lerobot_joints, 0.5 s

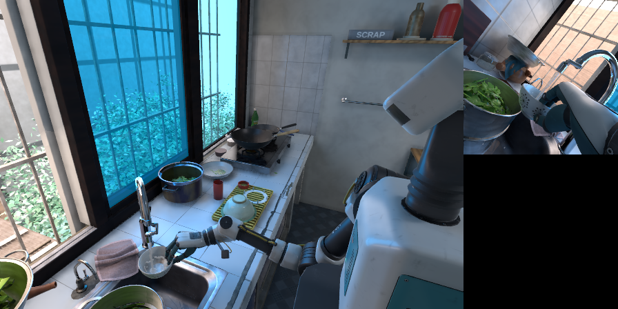R joints 14 9 89 67 -45 -59, 584 -131 116, 51 40 -76, 59 47 65, 0, tips 15 40 124, 24 53 125, 6 54 126, -10 43 56, -22 42 51. Torso joints 432. Base. Camera 139 383 819, 36 -84 -41, -92 -40 2
{"j1.pos": 13.7, "j2.pos": 8.6, "j3.pos": 88.6, "j4.pos": 67.2, "j5.pos": -45.1, "j6.pos": -59.0, "grip.pos": 0, "thumb_x.pos": 15.0, "thumb_y.pos": 39.8, "thumb_z.pos": 124.2, "index_x.pos": 24.0, "index_y.pos": 52.7, "index_z.pos": 125.1, "middle_x.pos": 6.3, "middle_y.pos": 54.2, "middle_z.pos": 125.7, "ring_x.pos": -10.2, "ring_y.pos": 42.9, "ring_z.pos": 56.0, "little_x.pos": -21.9, "little_y.pos": 41.8, "little_z.pos": 51.0, "t1.pos": 432.5, "forward.pos": 0.0, "left.pos": 0.0, "turn_left.pos": 0.0}

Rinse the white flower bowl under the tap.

{"j1.pos": 12.9, "j2.pos": 7.3, "j3.pos": 89.8, "j4.pos": 65.6, "j5.pos": -45.0, "j6.pos": -58.6, "grip.pos": 0, "thumb_x.pos": 17.0, "thumb_y.pos": 56.9, "thumb_z.pos": 117.2, "index_x.pos": 21.8, "index_y.pos": 44.9, "index_z.pos": 122.1, "middle_x.pos": 5.4, "middle_y.pos": 45.8, "middle_z.pos": 121.2, "ring_x.pos": -10.4, "ring_y.pos": 43.2, "ring_z.pos": 55.8, "little_x.pos": -21.3, "little_y.pos": 41.3, "little_z.pos": 51.8, "t1.pos": 432.5, "forward.pos": 0.0, "left.pos": 0.0, "turn_left.pos": 0.0}
